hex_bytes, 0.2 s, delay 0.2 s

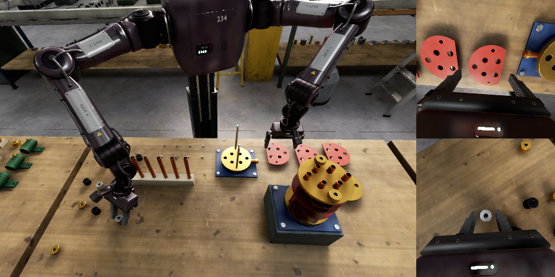R -344 704 260, -26 87 -43, -86 0 51, 44. L 282 666 545, 1 100 7, -100 0 5, 110. Base. Camera 736, -3 75 67, 100 4 0

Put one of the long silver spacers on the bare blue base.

8008047FC7FC7FA7FFF64800800800800800800000800800800
